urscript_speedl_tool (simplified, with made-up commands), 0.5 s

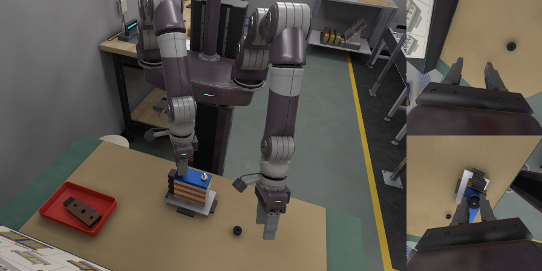R -32 617 541, 0 100 1, -24 -1 97, 27. L 199 623 351, 0 92 -40, -7 40 92, 51. Base. Camera 784, 4 66 75, 100 -6 0

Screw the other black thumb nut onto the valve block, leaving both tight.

right: speedl(in_tool([0.000, 0.000, 0.000, 0.00, 0.00, 0.62]), a=5)
right: rq_move(255)
left: speedl(in_tool([0.004, 0.040, -0.010, -0.18, -0.03, -0.41]), a=5)
left: rq_move(118)
set_base([0.000, 0.000, 0.000])
